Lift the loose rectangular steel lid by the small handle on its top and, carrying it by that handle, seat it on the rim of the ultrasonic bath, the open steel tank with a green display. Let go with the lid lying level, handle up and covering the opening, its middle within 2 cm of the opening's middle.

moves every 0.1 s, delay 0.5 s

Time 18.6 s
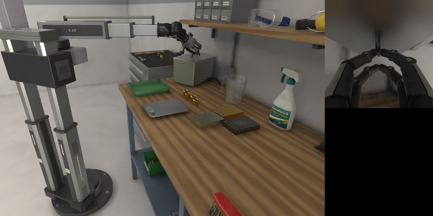C526 R557566610558557558430500571003t519491647i518509646m482505645r482494645e497531578

R501499516500499500500
R501499506
hold
hold
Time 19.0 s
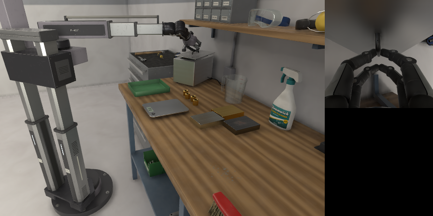C526 R559566632553557563424500564003t519491647i518509646m482505645r482494645e502531593

hold
R499502500
R499508500e500509499
R500515500e500516499
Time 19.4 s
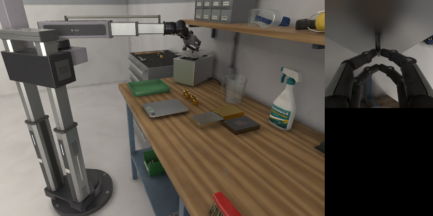C526 R560566638552557564423500563003t519491647i518509646m482505645r482494645e503531597

R500518500e500519499
R500513500e500514499
Re500506500
hold
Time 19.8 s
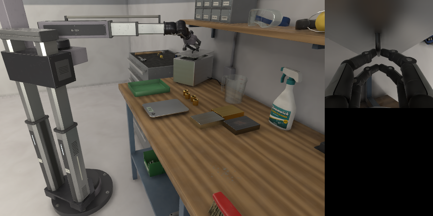C526 R560566638552557564423500563003t519491647i518509646m482505645r482494645e503532597

hold
hold
R500501500t500509496i501486494m500490495r500510495
Rt500504498i500494498m500496498r500504498
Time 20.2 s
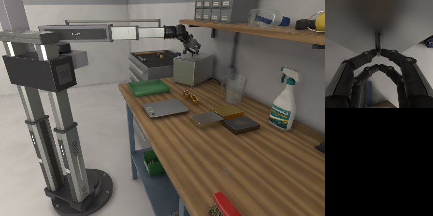C526 R560572638552557564423500563003t519491647i518509646m482505645r482494645e503537597

Rt500499500i500501500m500501500r500499500
Rt500499500i500501500m500501500r500499500
Rt500498500i500502500m500502500r500498500
Rt500498500i500502500m500502500r500498500
Rt500496500i500504500m500505500r500495500
Rt500494500i500507500m500509501r500491501
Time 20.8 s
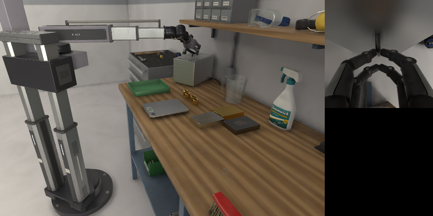C526 R560572638552557563423500563006t519489647i518511647m482507646r482493646e503537597

Rm500509501r500491501
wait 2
Rm500502500
hold
R498496497502500498500
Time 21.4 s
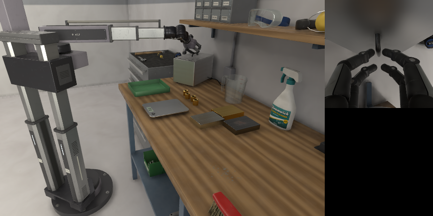C526 R560572638552557563423500563018t519483647i518517647m482515646r482485646e503537597

R495491494505500496500
R490484488508500494500
R485478482510500492500
R479474474511500491500
R474473468511500491500
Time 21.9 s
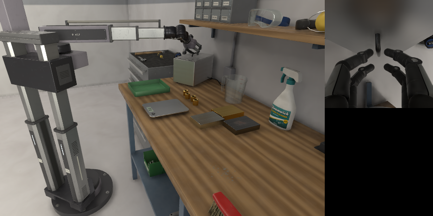C526 R560572638552557564423500563021t519482647i518519647m482518647r482482647e503537596

R470476464509500492500
R470481462507500494500
R473486467505500496500
R480491475503500498500
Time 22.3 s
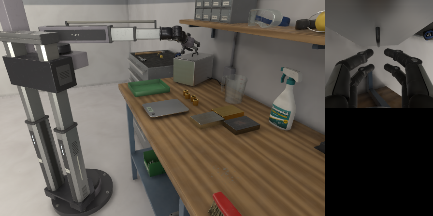C526 R555565632557544569423500563021t519482647i518519647m482519647r482482647e497537590

R488496486502499499500
hold
hold
hold
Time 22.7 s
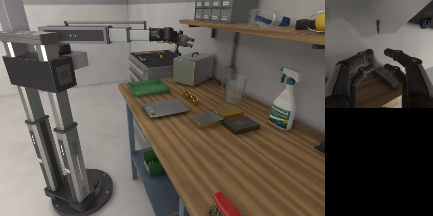C526 R543556618561530574423500563021t519482647i518519647m482519647r482482647e483537576

hold
R500500500
hold
hold
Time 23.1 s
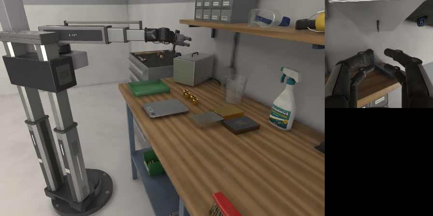C526 R539554612560527575422500563021t519482647i518519647m482519647r482482647e477537569

hold
hold
hold
hold
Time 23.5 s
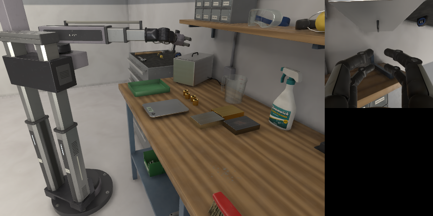C526 R539554612560527575422500563021t519482647i518519647m482519647r482482647e477537569

hold
hold
hold
hold
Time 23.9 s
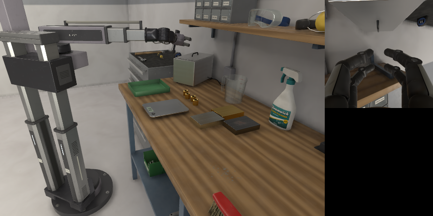C526 R539554612560527575422500563021t519482647i518519647m482519647r482482647e477537569

done
